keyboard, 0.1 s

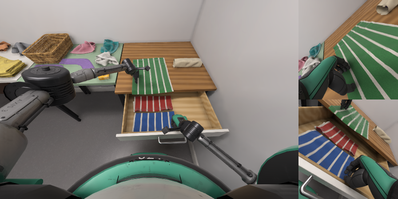R 148 588 206, -1 100 -8, -4 8 100, 3, tips 15 39 124, 21 56 126, 4 57 125, -13 57 122, -28 59 110. L -94 534 557, 0 100 1, -2 1 -100, 46, tips 15 -16 125, 21 -77 125, 4 -77 125, -12 -77 122, -28 -79 109. Base. Head 0 52. Camera 1349, 0 82 57, 100 0 0

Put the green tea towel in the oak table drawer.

R> s8 z21
